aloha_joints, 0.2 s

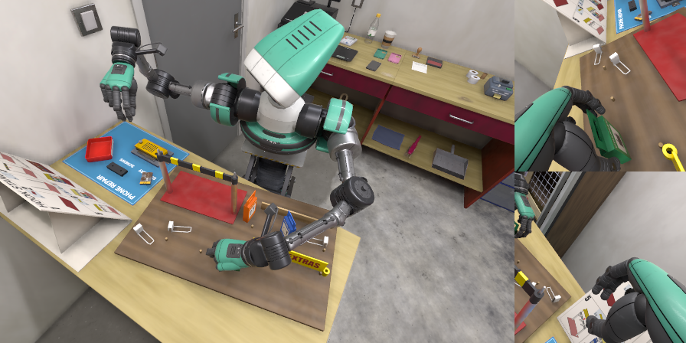R joints 152 102 -85 118 106 -85 4, 381 -385 322, 33 11 -94, 89 31 34, 30, tips 14 25 124, 24 69 125, 6 70 125, -10 40 66, -22 39 59. L joints 96 19 -68 60 106 -83 -38, 589 10 100, -18 -3 -98, -16 99 0, 64, tips 15 -7 124, 24 -86 126, 6 -86 126, -10 -41 66, -22 -40 58. Torso joints 185. Base. Camera 869 113 808, -64 -14 -75, -30 95 8
[1.675, 0.340, -1.179, 1.047, 1.856, -1.445, -0.657, 0.66, 0.015, -0.007, 0.124, 0.024, -0.086, 0.126, 0.006, -0.086, 0.126, -0.010, -0.041, 0.066, -0.022, -0.040, 0.058, 2.657, 1.785, -1.490, 2.055, 1.855, -1.486, 0.070, 0.31, 0.014, 0.025, 0.124, 0.024, 0.069, 0.125, 0.006, 0.070, 0.125, -0.010, 0.040, 0.066, -0.022, 0.039, 0.059, 0.185, 0.000, 0.000, 0.000]

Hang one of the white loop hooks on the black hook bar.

[1.715, 0.321, -1.176, 1.006, 1.872, -1.474, -0.657, 0.67, 0.015, -0.007, 0.124, 0.024, -0.086, 0.126, 0.006, -0.086, 0.126, -0.010, -0.040, 0.065, -0.022, -0.040, 0.059, 2.657, 1.786, -1.490, 2.055, 1.855, -1.487, 0.069, 0.31, 0.015, 0.025, 0.124, 0.024, 0.069, 0.125, 0.006, 0.070, 0.125, -0.010, 0.040, 0.065, -0.021, 0.039, 0.059, 0.185, 0.000, 0.000, 0.000]
